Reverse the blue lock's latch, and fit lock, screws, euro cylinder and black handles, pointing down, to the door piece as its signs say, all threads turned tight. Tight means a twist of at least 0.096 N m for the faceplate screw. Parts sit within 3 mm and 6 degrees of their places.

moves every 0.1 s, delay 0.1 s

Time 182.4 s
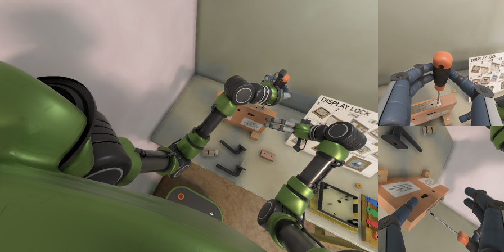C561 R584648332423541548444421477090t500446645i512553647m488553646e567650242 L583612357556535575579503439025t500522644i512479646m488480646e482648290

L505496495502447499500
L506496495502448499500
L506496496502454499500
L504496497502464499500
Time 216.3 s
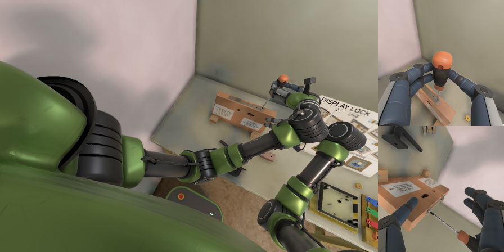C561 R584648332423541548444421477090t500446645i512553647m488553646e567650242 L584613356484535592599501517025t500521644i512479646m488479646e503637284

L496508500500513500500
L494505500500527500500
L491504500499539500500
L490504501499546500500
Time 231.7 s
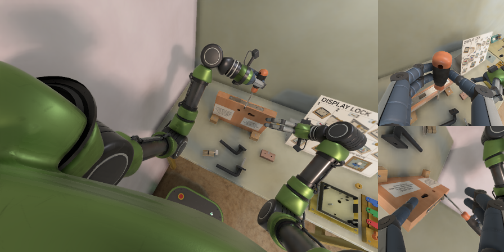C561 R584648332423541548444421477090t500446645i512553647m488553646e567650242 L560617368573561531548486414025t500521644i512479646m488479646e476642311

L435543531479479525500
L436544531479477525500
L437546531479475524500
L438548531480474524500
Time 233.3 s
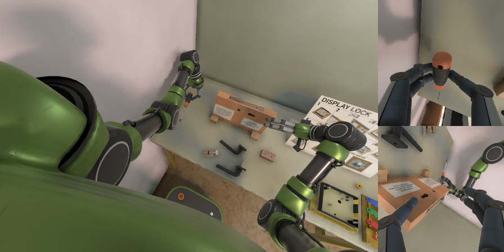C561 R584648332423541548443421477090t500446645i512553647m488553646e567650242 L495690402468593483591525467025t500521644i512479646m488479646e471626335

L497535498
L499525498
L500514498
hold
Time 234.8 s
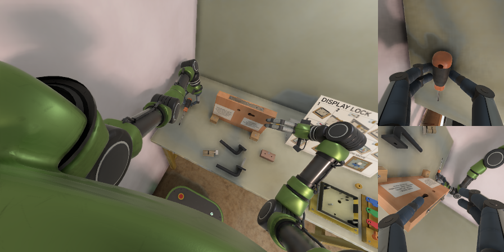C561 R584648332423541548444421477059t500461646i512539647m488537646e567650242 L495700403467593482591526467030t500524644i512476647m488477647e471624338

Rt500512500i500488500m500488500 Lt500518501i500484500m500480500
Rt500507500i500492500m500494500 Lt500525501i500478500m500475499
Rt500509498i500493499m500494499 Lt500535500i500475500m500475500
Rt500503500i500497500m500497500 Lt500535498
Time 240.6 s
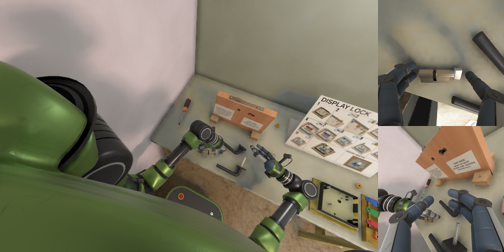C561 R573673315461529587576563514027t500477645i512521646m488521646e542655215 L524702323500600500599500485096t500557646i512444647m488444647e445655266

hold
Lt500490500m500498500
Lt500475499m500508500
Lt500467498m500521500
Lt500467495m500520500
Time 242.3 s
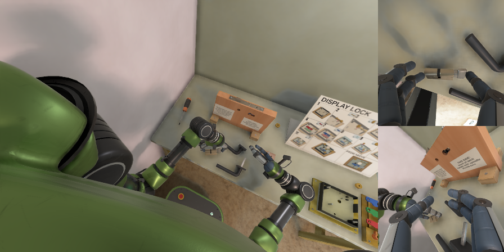C561 R570671313457521588567572516027t500477645i512521646m488521646e540655213 L526691323503600500599497487086t500557645i512443646m488464647e446655268

R484492498503499516500 L547457516497487472500
R486495504502500512500 L555457519497485468500
R488498509501500508500 L556459520497486467500
R490500511 L552461519497487468500
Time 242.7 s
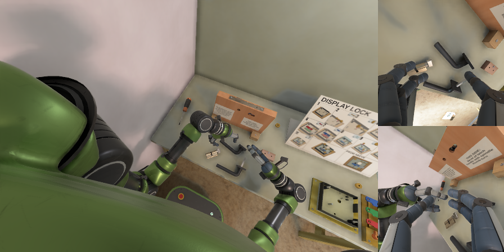C561 R565669314454511588556581519027t500477645i512521646m488521646e539654212 L543677329534594499594466502083t500555645i512443646m488468647e449655270

R492501511 L542468515497489473500
R493500509 L532474512498492479500
L519484507499495487500
hold
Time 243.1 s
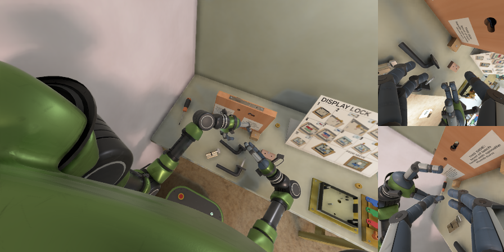C561 R563669317454511588554582519027t500477645i512521646m488521646e540654212 L556668333557582501582444512083t500556645i512443646m488468647e451655272

hold
hold
hold
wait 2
L494505496500500504500i500502500m500477500
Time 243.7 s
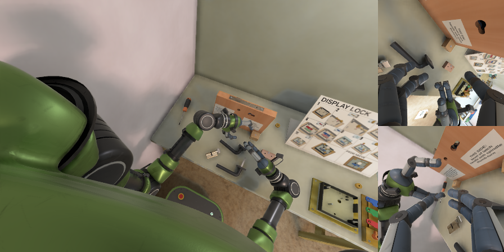C561 R563669317454511588554582519027t500477645i512521646m488521646e540654212 L557667333558581501580442513083t500556645i512443646m488468647e451655272

L486511493500499509500
L476519488499499516500i500501500
L467525485499498522500
L458531481499497527500
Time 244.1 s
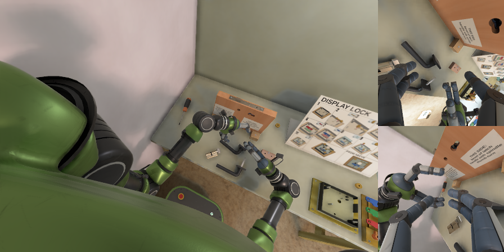C561 R563669317454511588554582519027t500477645i512521646m488521646e540654212 L550673331547588501587454514093t500556645i512445646m488446647e449655270

L453534479498496530500
L452534479498495530500
L455530481498495528500
L463524484498496523500
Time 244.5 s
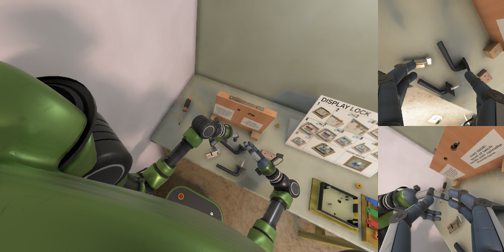C561 R563669317454511588554582519027t500477645i512521646m488521646e540654212 L535684324517599501597483519093t500556645i512445646m488446647e445655267

L472517488498496518500
L482510492
hold
hold
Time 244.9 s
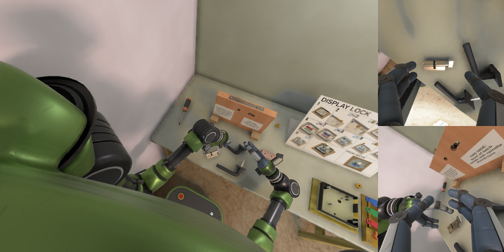C561 R563669317454511588554582519027t500477645i512521646m488521646e540654212 L528688322501600500598499522093t500556645i512445646m488446647e444655267

L498500499500500501500
L499500499
hold
hold
L500509499
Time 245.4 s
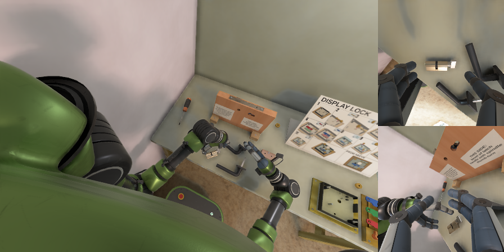C561 R563669317454511588554582519027t500477645i512521646m488521646e540654212 L527688322500600500598500522093t500556645i512445646m488446647e444655267

L499519499
L499528499
L499530499
L499528499500500500500
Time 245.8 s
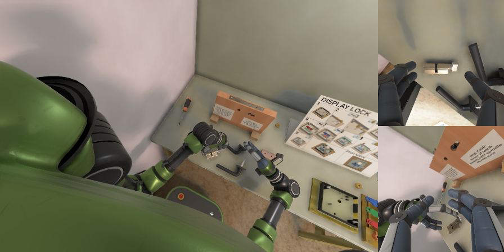C561 R563669317454511588554582519027t500477645i512521646m488521646e540654212 L527696322500600500598500522093t500556645i512445646m488446647e443655266

L499524499
L499516499
hold
hold
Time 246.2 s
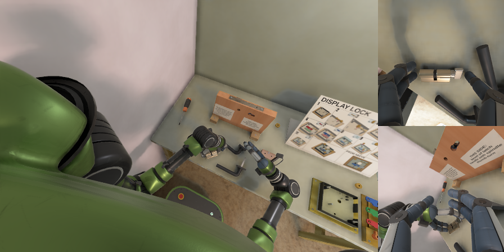C561 R563669317454511588554582519027t500477645i512521646m488521646e540654212 L527702321500600500598500522094t500556645i512445646m488446647e442655265

hold
hold
Lt500483500m500502500
Lm500522500
hold
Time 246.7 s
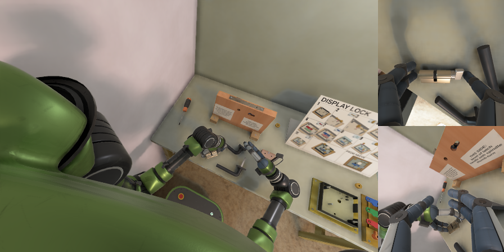C561 R563669317454511588554582519027t500477645i512521646m488521646e540654212 L527702322500600500598500522082t500545645i512445646m488448647e442655265

Lt500485499m500519500
Lt500480498
Lt500474497m500517500
Lt500471496
L499501499t500471495
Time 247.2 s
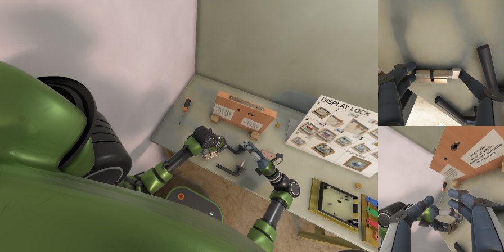C561 R563669317454511588554582519027t500477645i512521646m488521646e540654212 L527702322500600500598500522078t500540646i512445646m488446647e442655265

Lt500472494
hold
hold
hold
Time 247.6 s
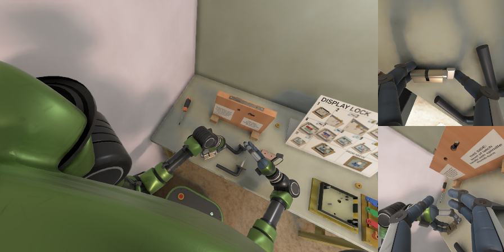C561 R563669317454511588554582519027t500477645i512521646m488521646e540654212 L527702322501600500598499522074t500533645i512445646m488438646e442655265

R500499500500499500500 L498491499
R501499500499498501500 L498481499
R502499499499497502500 L499471500
R503499499499496502500 L502465500
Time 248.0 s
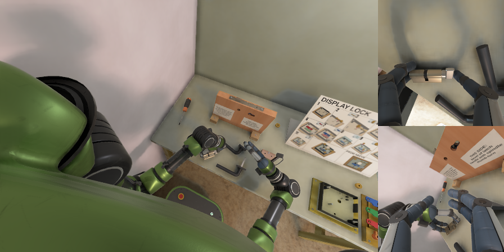C561 R563669317453511587554582519027t500477645i512521646m488521646e541655213 L527699321500600500598500522073t500531645i512445646m488437645e442655265

R503499499498495502500 L511462503500500494500
R504499499498495502500 L523460507500499487500
R504499498497495503500 L539457513501499479500
R504499498498495503500 L551455517502498473500
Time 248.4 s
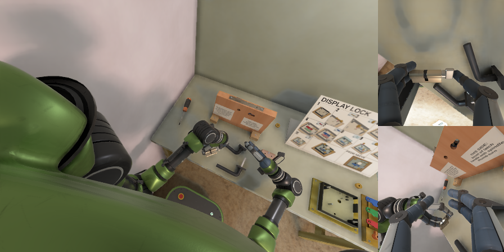C561 R564669317448511585551584520027t500477645i512521646m488521646e543655215 L532687323508600500597492523073t500531645i512445646m488437645e445655267

R503499499498495503500 L557453519502498469500
R503499499498495502500 L556456519502497469500
R502499499498496502500 L547462516501498474500
R502499499498497501500 L535471512501498480500
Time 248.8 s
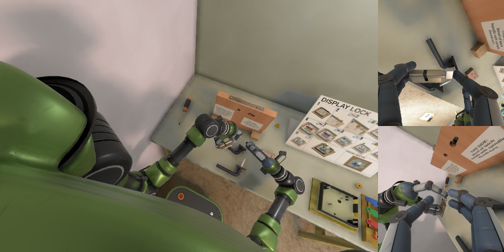C561 R565669317443511582547586521027t500477645i512521646m488521646e545655217 L550673328539592502589462524073t500531645i512445646m488436645e450655271

R501500499499498501500 L521481507500498487500
L510490503500499493500
hold
R499499499
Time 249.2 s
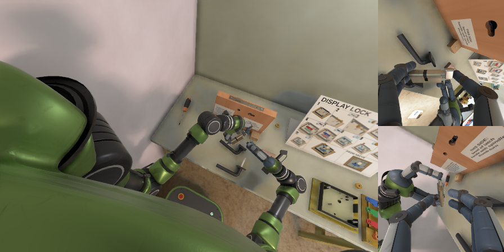C561 R566669317441512580545587521027t500477645i512521646m488521646e546655218 L557667331551586503583450526073t500530645i512445646m488436645e451655272

hold
hold
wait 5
R493501505
R488502510501499500500
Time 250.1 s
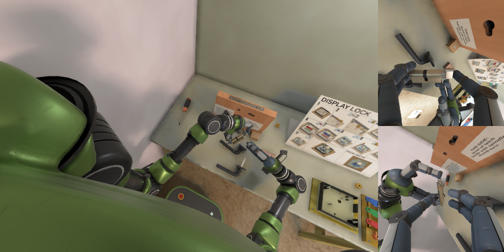C561 R566669317441512580545587521027t500477645i512521646m488521646e546655218 L558667331552586503582450526073t500530645i512445646m488436645e451655272

R483503514
R483502516
R484502516
R486501515501500500500
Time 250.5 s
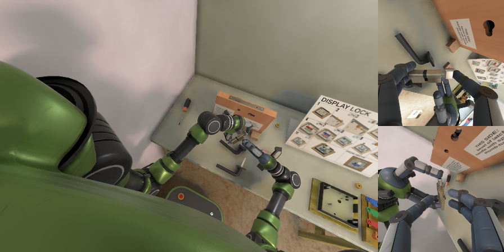C561 R561670322440511580545587522027t500477645i512521646m488521646e547655219 L558667331552586503582450526073t500530645i512445646m488436645e451655272

R491501510
hold
hold
hold
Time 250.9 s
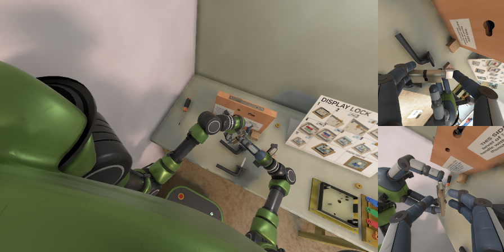C561 R559670325441510580545587522027t500477645i512521646m488521646e548655220 L558667331552586503582450526073t500530645i512445646m488436645e451655272

hold
Rt500504500i500496500m500496500
hold
Rt500505500i500496500m500496500
Rt500504500i500496500m500496500
Rt500504500i500496500m500496500
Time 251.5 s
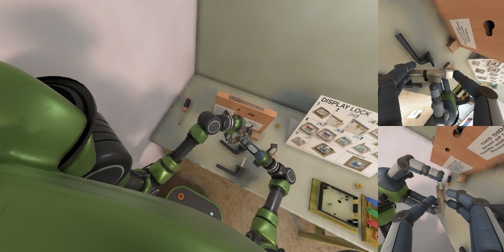C561 R558670325441510580545587522017t500482645i512517646m488517646e548655219 L558667331552586503582450526073t500530645i512445646m488436645e451655272

Rt500504500i500496500m500496500
Rt500504500i500496500m500496500
Rt500504500i500496500m500496500
Rt500504500i500496500m500496500
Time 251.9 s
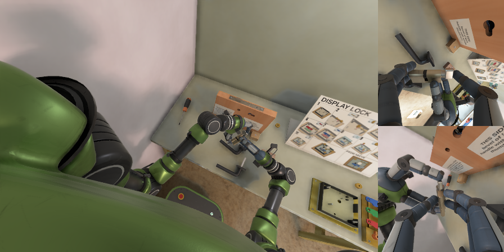C561 R558670325441510580545587522008t500487645i512513646m488513646e548655219 L558667331552586503582450526073t500530645i512445646m488436645e451655272

Rt500505500i500496500m500496500
Rt500505498i500496499m500496499
Rt500517491i500487494m500487494
Rt500526483i500479489m500479489
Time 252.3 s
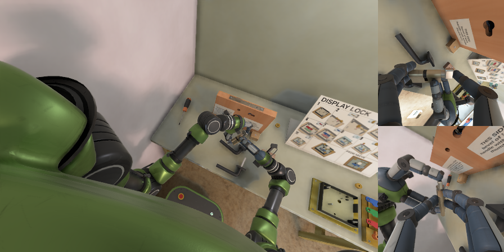C561 R559670324441510580545587522004t500489645i512511647m488511647e548655219 L558667331552586503582450526073t500530645i512445646m488436645e451655272

Rt500528481i500476487m500476487
Rt500528482i500476487m500476487
Rt500527483
Rt500527484
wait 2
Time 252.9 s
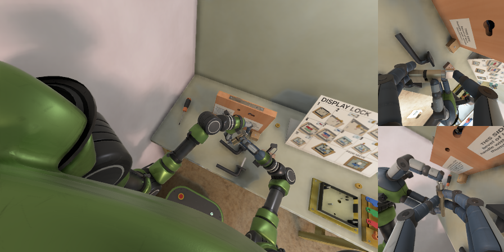C561 R558670325441511580545586522002t500491644i512511646m488511646e548655220 L558667331552586503582450526073t500530645i512445646m488436645e451655272

hold
Lt500520500m500494500
Lt500534499m500495501
Lt500534498
Lm500495500
Lt500501500m500499500
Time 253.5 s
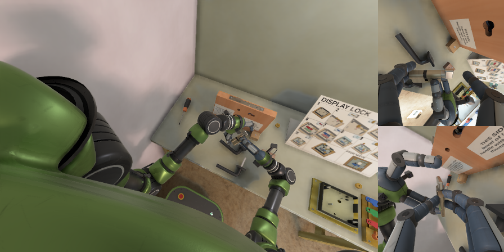C561 R558670324441511580545587522002t500491644i512511646m488511646e548655219 L558667331552586503582450526106t500561645i512445646m488431646e451655272

Lt500493501
Lm500502501
Lt500495501
hold
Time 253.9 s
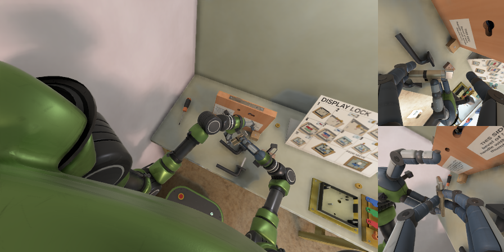C561 R558670325441510580545587522002t500491644i512511646m488511646e548655219 L558667331552586503582450526102t500557645i512445646m488431646e451655272

hold
R500500500 L498498499t500509500i500491500m500505500
R501502500501500499500 L497496499
R503504501504501493500 L496494499
R504505501509502485500 L495492499m500502500
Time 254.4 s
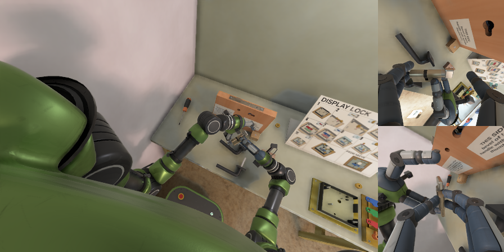C561 R559671325441510580545586523002t500491644i512511646m488511646e548655220 L557667331552586503582450526110t500563646i512437647m488435647e451655272

R505504503516503474500 L494491499
R505503505522503467500t500526485i500475487m500475487 L493490499
R506501507527503462500 L493488498
R505500508529502461500 L492487498
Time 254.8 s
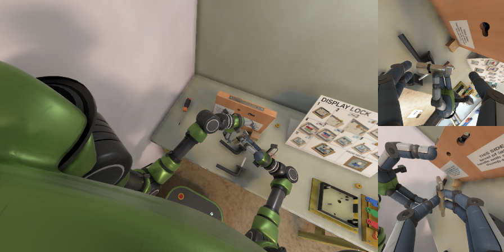C561 R561672326447512584568566534002t500491644i512511646m488511646e549655221 L555664331552586503582450526112t500565646i512436646m488436647e451655272

R505498508531500460500 L492487498
R505496508531499460500 L491487499
R505495509532497461500 L491491501499497499500
R505495509532497461500 L490495504498495497500
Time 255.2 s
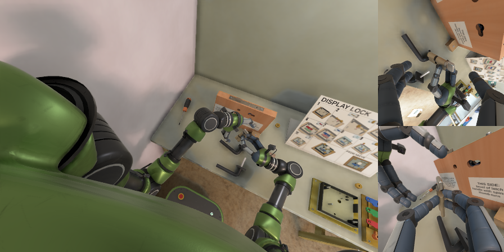C561 R563672329451507587587517547002t500491644i512511646m488511646e551655224 L553660331552586503582449526112t500565646i512436646m488436647e450655272

R505494510532495461500 L490501507496492496500
R504494509532494461500 L490506509496491496500
R505494510532493462500 L489509510497491497500
R505494510532493462500 L488512509497492498500
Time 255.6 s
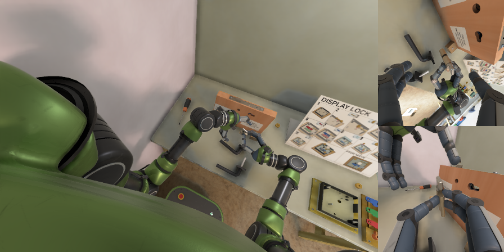C561 R565670332448498585580463548002t500491644i512510646m488511646e554655227 L550660333554584504578448534112t500565646i512436646m488436647e448655269

R505494510532492462500 L489512508498493498500
R506494511532491462500 L490512506499494499500
R506494511532490462500 L490512505
R507495512531489462500 L491511504501497500500
